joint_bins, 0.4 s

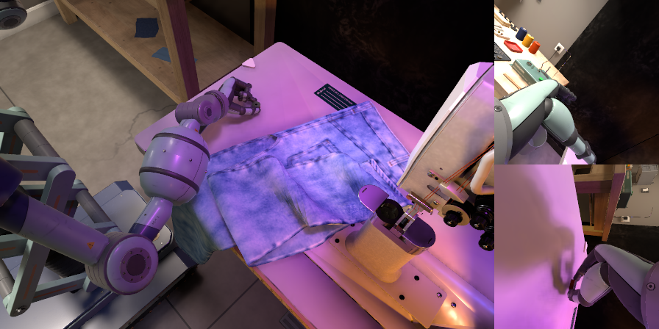R joints 16 35 -28 104 12 -41 -38, 622 -257 18, 71 -42 -57, 51 86 0, 9, tips 15 30 124, 16 63 125, 6 44 70, -10 40 61. L joints 43 21 -26 139 13 -92 115, 537 81 386, 59 -77 -25, -78 -62 6, 96, tips 15 12 123, 21 -106 124, 4 -106 125, -13 -107 122. Torso joints 356. Camera 193 -689 685, 37 39 -84, 72 -69 -1

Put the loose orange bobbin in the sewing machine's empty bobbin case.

134 147 135 151 147 108 131 0 128 128 128 128 128 128 128 128 127 128 129 128 128 128 128 128 128 128 128 255 128 128 128 128 128 128 128 128 128 128 128 128 128
